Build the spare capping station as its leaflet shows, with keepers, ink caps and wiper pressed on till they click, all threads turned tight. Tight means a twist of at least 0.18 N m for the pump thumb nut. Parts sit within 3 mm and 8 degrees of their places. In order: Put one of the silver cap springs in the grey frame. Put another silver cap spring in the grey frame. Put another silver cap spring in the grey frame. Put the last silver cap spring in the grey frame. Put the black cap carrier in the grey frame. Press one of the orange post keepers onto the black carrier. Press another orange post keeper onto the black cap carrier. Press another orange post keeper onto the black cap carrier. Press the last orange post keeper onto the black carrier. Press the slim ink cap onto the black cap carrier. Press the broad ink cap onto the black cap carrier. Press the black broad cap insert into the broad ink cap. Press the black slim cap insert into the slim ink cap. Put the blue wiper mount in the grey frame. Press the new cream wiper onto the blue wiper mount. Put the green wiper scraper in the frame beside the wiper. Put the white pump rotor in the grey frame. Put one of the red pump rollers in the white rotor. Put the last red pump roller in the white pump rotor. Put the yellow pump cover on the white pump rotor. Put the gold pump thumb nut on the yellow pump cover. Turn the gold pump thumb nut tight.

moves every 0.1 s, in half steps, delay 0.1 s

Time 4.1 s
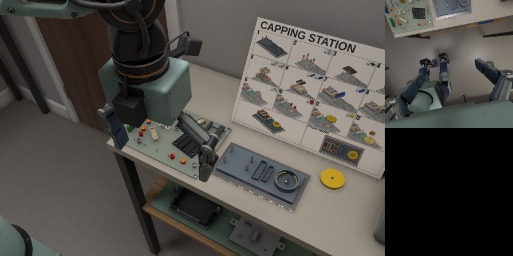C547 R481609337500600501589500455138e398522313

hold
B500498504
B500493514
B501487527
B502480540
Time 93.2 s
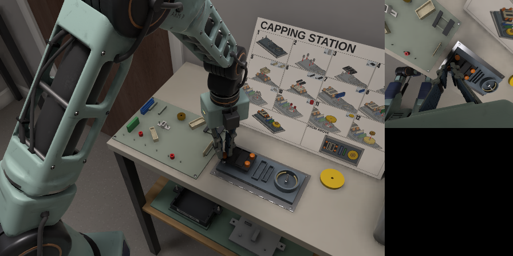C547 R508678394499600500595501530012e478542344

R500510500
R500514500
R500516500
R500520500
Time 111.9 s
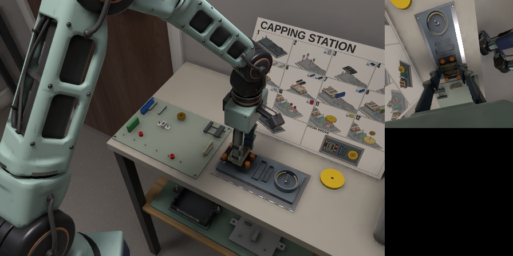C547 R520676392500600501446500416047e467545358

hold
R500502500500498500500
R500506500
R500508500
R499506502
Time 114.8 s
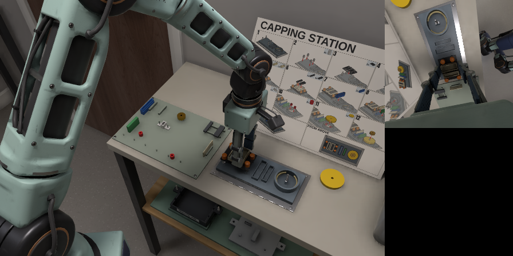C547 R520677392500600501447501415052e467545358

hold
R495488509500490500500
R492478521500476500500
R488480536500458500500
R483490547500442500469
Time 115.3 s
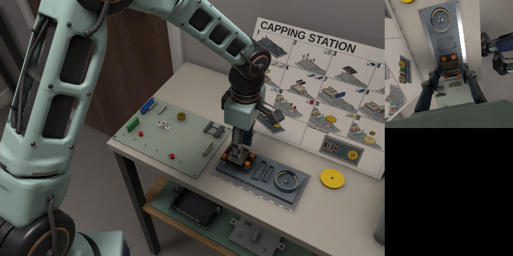C547 R519674395500600501458501409052e466544358

R482496551500434500500
R480498549500432500500
R483500545500432500500e515508500
R483500545502430501500
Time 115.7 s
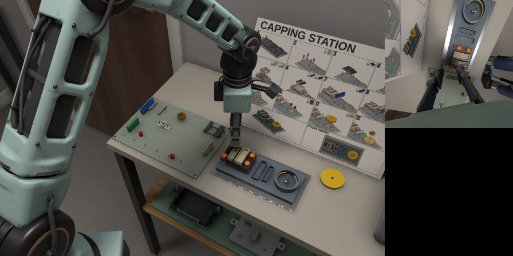C547 R515673406500600500507500400021e468546359

R486500544502432501500
R483502545500432500500
R483508547500432500500
R482514549500434500500
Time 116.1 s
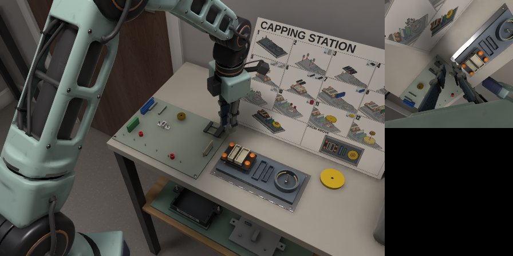C547 R511674415499600500556501417021e471549361

R485526539500442500500
R488534528500454500500
R494532515502474501500
R499522504
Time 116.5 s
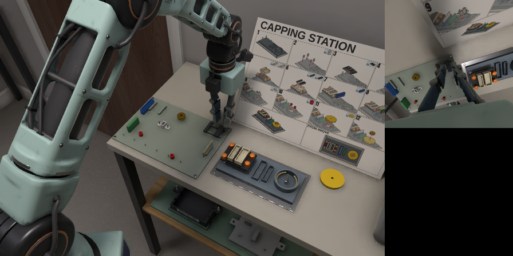C547 R508680423499600500584501446021e473555365

R500512500
R500508500
hold
R501502498
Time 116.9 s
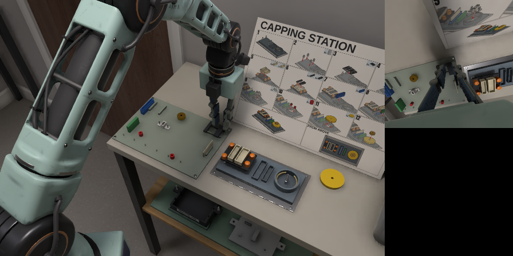C547 R508682423499600500584501446021e474556365

hold
hold
hold
R500508500
R500516500
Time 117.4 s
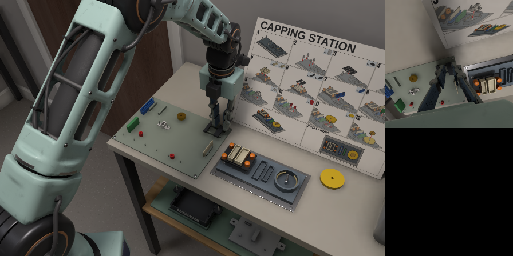C547 R508683423499600501584501446021e474556365

R502516501
R502512501
R500508500
R500506500
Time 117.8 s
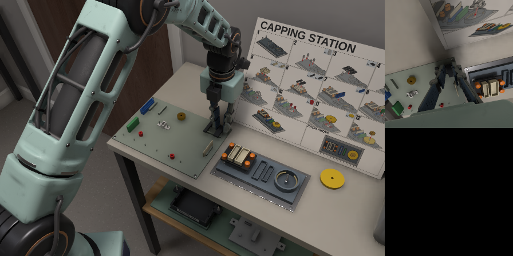C547 R508686423499600501584501446021e475557366

hold
hold
R500502500500500500488
hold
hold
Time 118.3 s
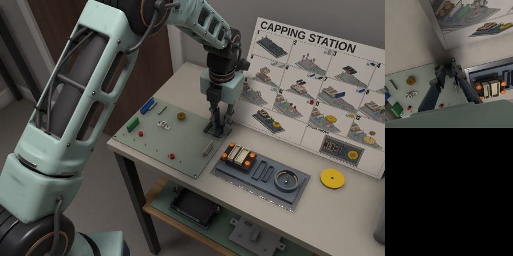C547 R508686423499600501584501446019e475558366

hold
hold
R498500499500500500494
hold
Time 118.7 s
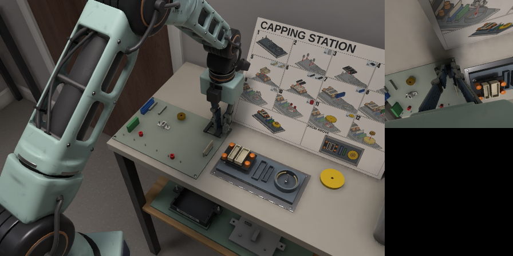C547 R508686423499600501584501446014e475558366

R500500500
hold
hold
R500482500
R503462497
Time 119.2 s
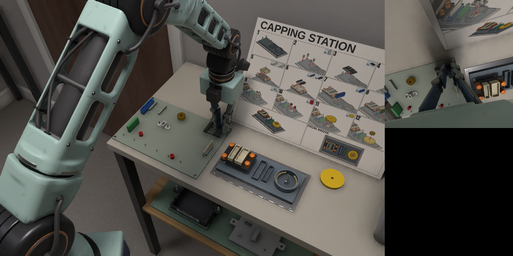C547 R508685423499600501584501446014e475557366

R510444478502500499500
R518436457505500495500
R529452431508498494500
R536474415509500496500
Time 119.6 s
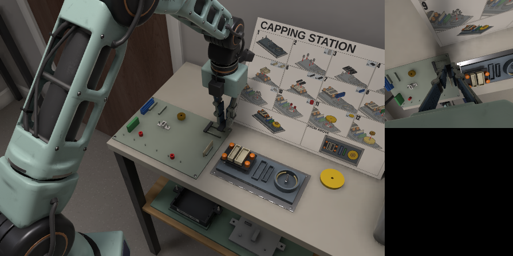C547 R512673414503600505585500447014e472546356

R536492415507500498500
R532498422505500495500
R525500439
R519502453502500499500
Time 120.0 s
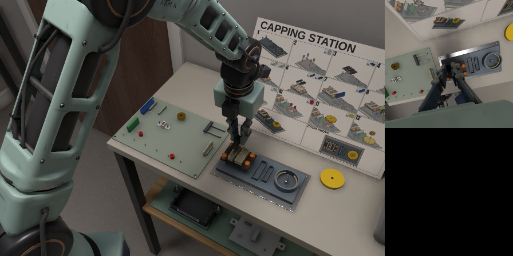C547 R519672397505599510584501446014e474540344

R511508474
R504514493
R500514500
R500508500
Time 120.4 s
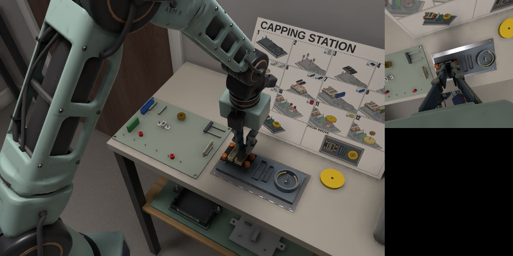C547 R521674394505599511584501447014e475541343

hold
hold
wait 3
R499504502
R501506502
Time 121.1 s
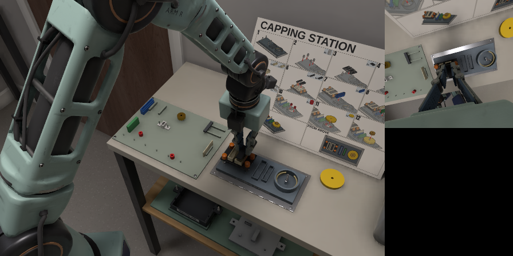C547 R521675394505599511584501447014e476541343

R502506501
hold
R498504499
R498506499
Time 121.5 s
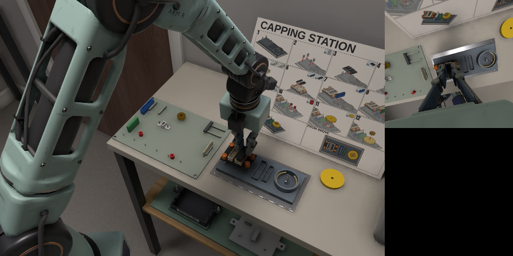C547 R521676394505599511584501446014e476541344

hold
hold
hold
R501500498500500500510
R501500498500500500505
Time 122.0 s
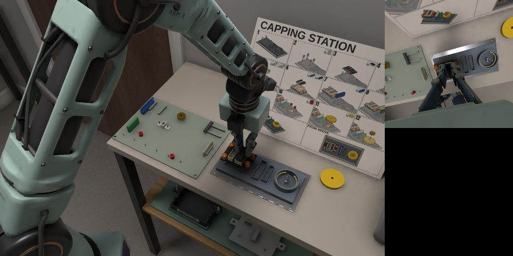C547 R521676394505599511584501447015e476541344

hold
R500502500
hold
hold
R493492509
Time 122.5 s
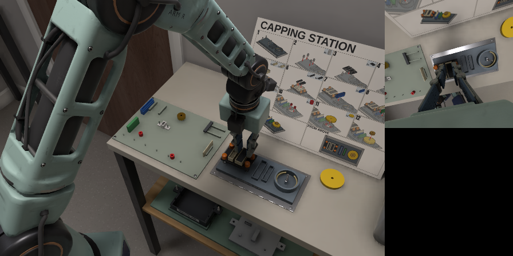C547 R521676394505599511584501447019e476541344

R488486520
R479486538498500501500
R468490555495500503496
R459496572493500504500
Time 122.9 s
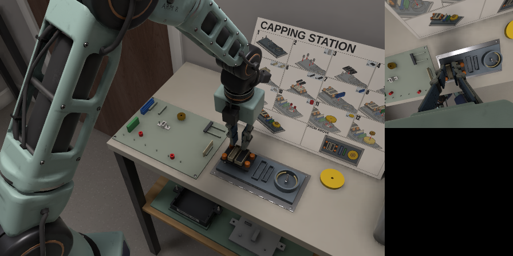C547 R516674402504600509584501447018e473542348

R453498580493500504500
R453502580493498504500
R454504576493498504500
R460510570495500505500
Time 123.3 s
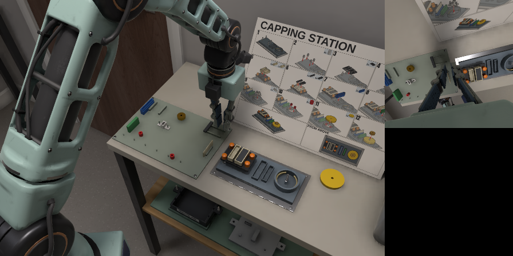C547 R506674419501600503585501447015e470547359

R468518557497500503500
R479526538
R488530522499500502500
R495528509
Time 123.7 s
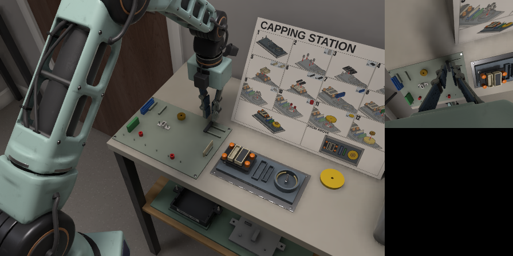C547 R501679428499600500585501447015e469554367

R497524503
R499514502
R500508500
hold
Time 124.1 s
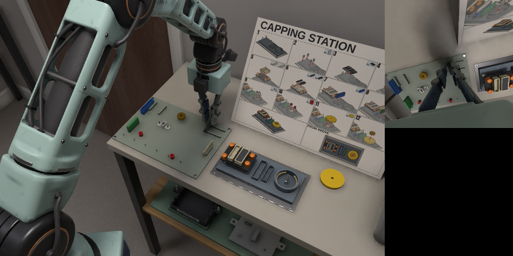C547 R500683428499600500585501447015e470556368

hold
R500500500
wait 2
R500508500
R500516500
R500516500
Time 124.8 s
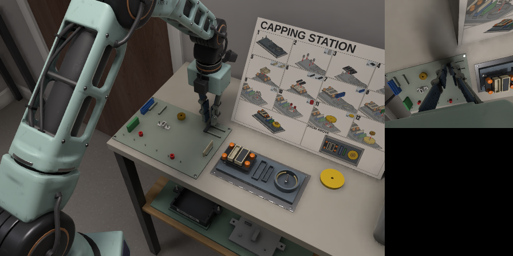C547 R500684428499600500585501447015e470557369

R500512500
R500508500
R500506500
hold
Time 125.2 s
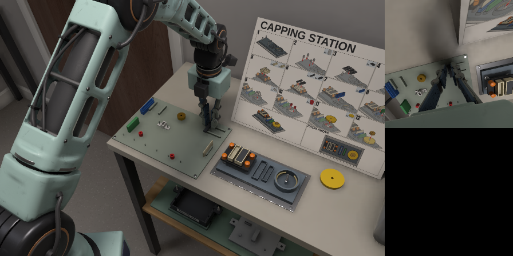C547 R500686428499600501585501447015e471558370

R500502500500500500485
hold
hold
hold
hold
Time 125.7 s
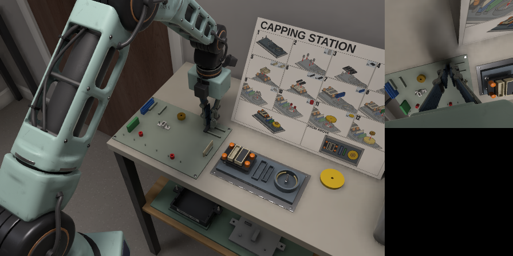C547 R500686428499600500585501447008e471558370

hold
hold
hold
R500486500
R501470498
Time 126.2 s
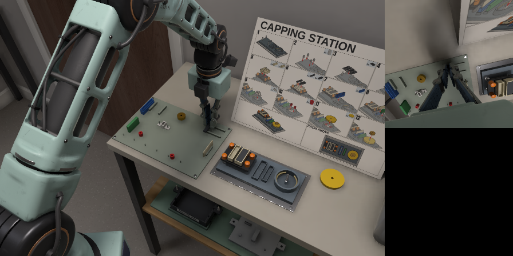C547 R500686428499600500585501447008e470557369

R506450487502500499500e496466470
R513442475505500497500e495456457
R527448449505500495500e498450448
R536466431505502495500
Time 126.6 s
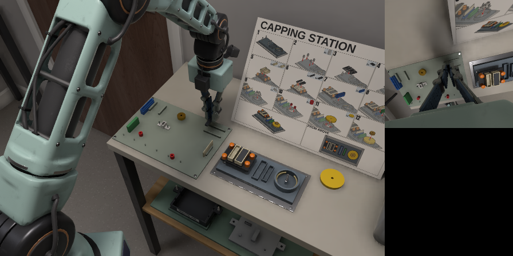C547 R504674422501600504585501447008e469548360

R538484421505502497500
R538494421505500497500
R537500427505500497500
R532500436503500497500
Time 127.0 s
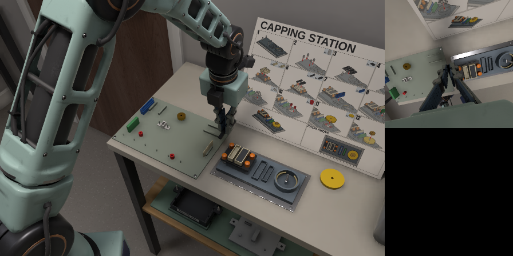C547 R512672405504600509585502447008e471541349

R524500451
R517502461501500498500
R510508478
R504514493
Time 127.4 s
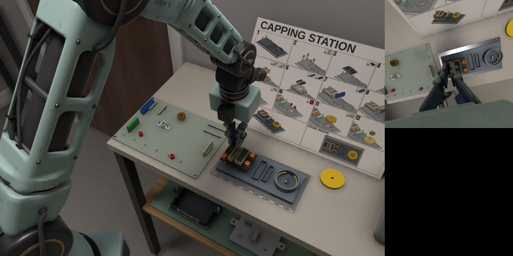C547 R516673397505599510585501447008e473539344

R499512502
R499508502
hold
hold
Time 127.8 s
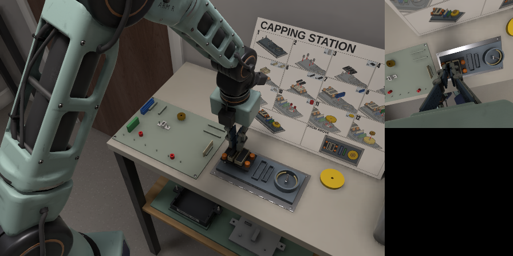C547 R516675397505599510585501447008e473540345

R500500500502500501500
hold
hold
R500502500
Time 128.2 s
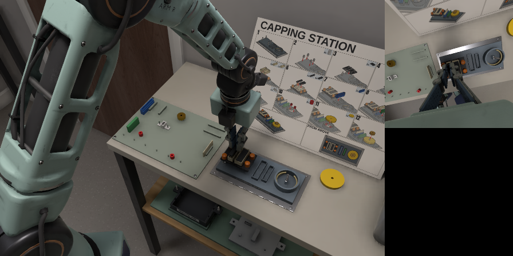C547 R516675397505599511585501447008e474540345

R500506500
hold
R500504500
R501504498
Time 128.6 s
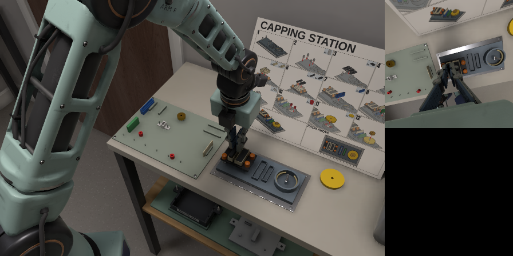C547 R516676397505599511585501447008e474541345

R501506498
R500504500
hold
hold
hold
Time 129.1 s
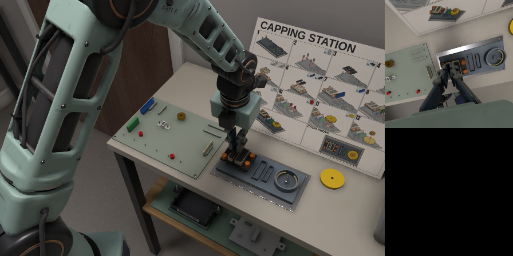C547 R516676397505599510585501447008e474541346

R501500498501500498510
R499500498501500498505
R498500499500500500500
hold
hold
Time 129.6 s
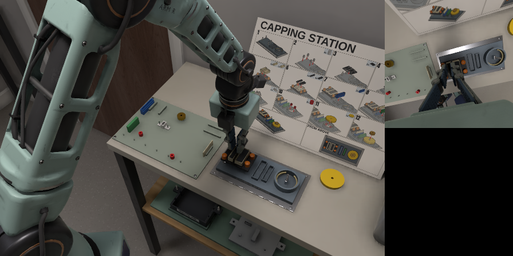C547 R516676397506599511585501447013e474541345

hold
R492492506
R481484517
R459484536498500501500
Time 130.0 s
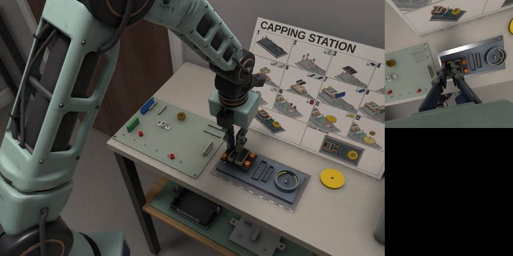C547 R514675399505599511585501447013e472540346

R440492552498500501503
R427498563498500501500
R422498565497500503500
R421500567495502503500
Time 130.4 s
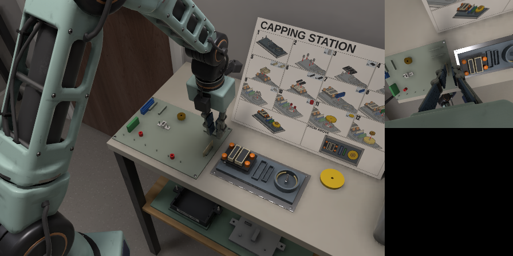C547 R499673411504600508585501447016e465540353

R423500568495502503500
R421500567497500503500
R421500567497500503500
R421500567497502503500
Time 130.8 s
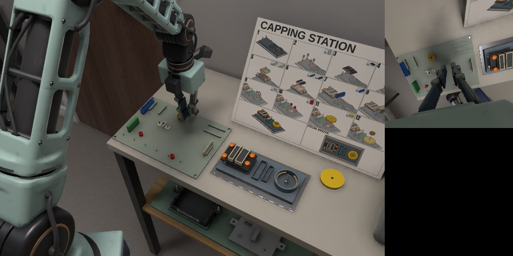C547 R482673426502600505584501446016e457544362

R419500569497502503500
R421500567497500503500
R423502568497500503500
R429506561
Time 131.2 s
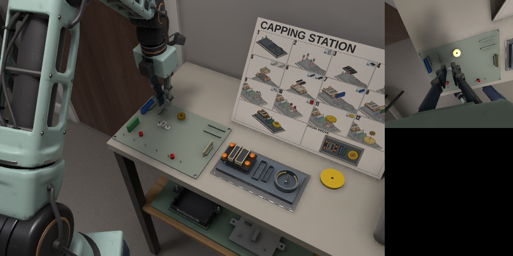C547 R464673441500600501584501445016e450550371

R440510552499500502500
R454518539499500502500
R470526527
R486524513
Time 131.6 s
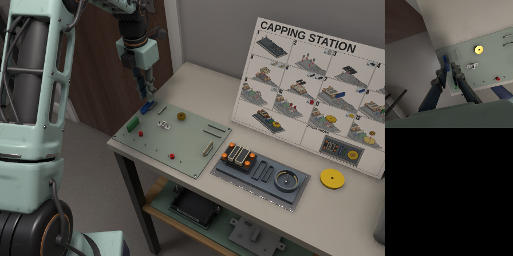C547 R453677449499600500583501445016e445556378

R495520503
R500514500
R502508501
R500504500
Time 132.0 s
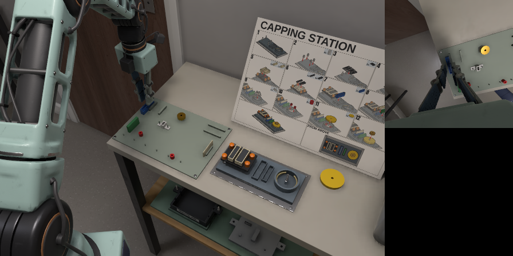C547 R453681450499600500583501445016e445558379

hold
hold
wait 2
R500508500
R500518500
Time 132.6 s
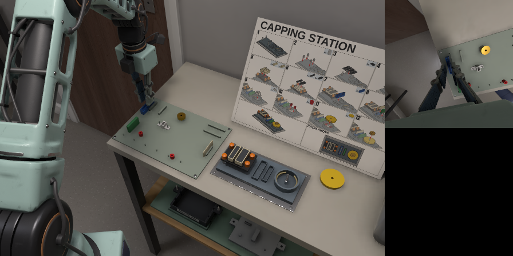C547 R452681450499600501583501445016e445558380

R500518500
R500514500
R500510500
R500506500
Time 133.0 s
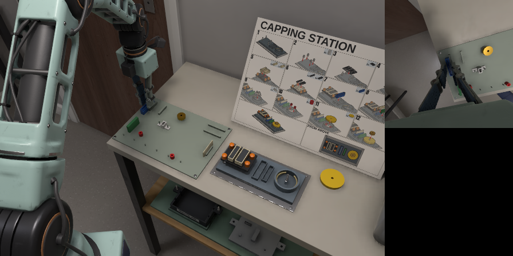C547 R452685450499600500583501445016e445560381

R500502500
R500502500500500500484
hold
R500500500
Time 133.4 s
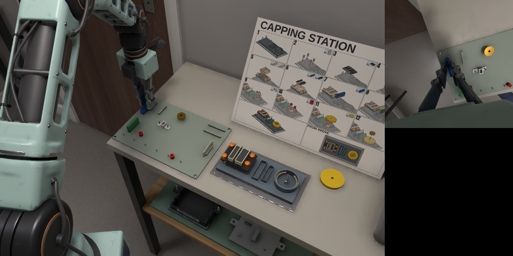C547 R452685450499600500583501445009e445560381

hold
hold
hold
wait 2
R500484500
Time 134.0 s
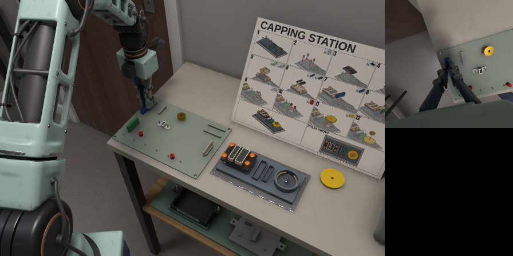C547 R452685450499600500583501445008e445560381

R503466497
R513446489
R527438478
R549446459e526460457
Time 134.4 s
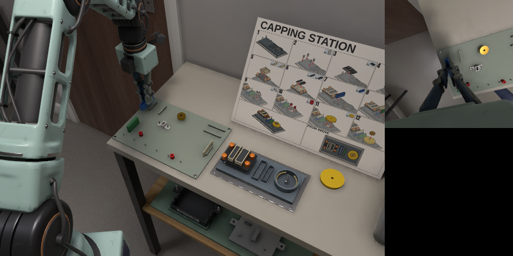C547 R454676448499600501583501445008e446553376

R565468443e535464456
R575486438
R578496435
R578500435
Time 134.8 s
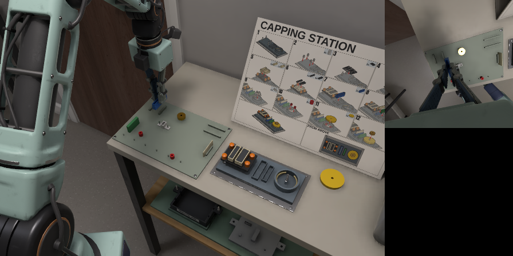C547 R469670436499600501583501445008e454546366

R576500436498498499500
R576500436
R576500436
R579500433
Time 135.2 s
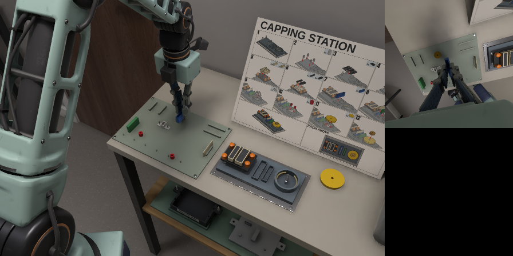C547 R486670422499600501584501446008e461543359

R576500434
R578500435
R576500434
R576500434498498499500
